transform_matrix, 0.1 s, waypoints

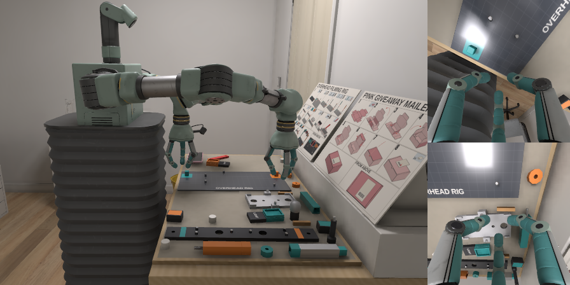R 631 -189 99, -1 0 -100, 86 -51 -1, 36, tips 0 -26 147, 22 13 146, -23 13 147. L 284 -91 98, 0 0 -100, 86 -51 0, 35, tips 0 26 147, 22 -13 147, -22 -13 147. Base. Camera 365 -1149 455, 3 97 -25, 100 -3 1
right matrix: 0.509 0.861 -0.007 0.631 0.861 -0.509 0.005 -0.189 0.000 -0.009 -1.000 0.099; gripper: 0.036; thumb: 0.000 -0.026 0.147; index: 0.022 0.013 0.146; middle: -0.023 0.013 0.147
left matrix: 0.511 0.859 -0.003 0.284 0.859 -0.511 -0.001 -0.091 -0.003 -0.002 -1.000 0.098; gripper: 0.035; thumb: 0.000 0.026 0.147; index: 0.022 -0.013 0.147; middle: -0.022 -0.013 0.147
base: 0.000 0.000 0.000

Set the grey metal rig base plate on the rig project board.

right matrix: 0.517 0.856 -0.002 0.631 0.856 -0.517 0.003 -0.189 0.002 -0.003 -1.000 0.099; gripper: 0.035
left matrix: 0.516 0.857 -0.003 0.284 0.857 -0.516 0.001 -0.091 -0.001 -0.003 -1.000 0.098; gripper: 0.036; index: 0.022 -0.014 0.146; middle: -0.021 -0.013 0.146
base: 0.000 0.000 0.056
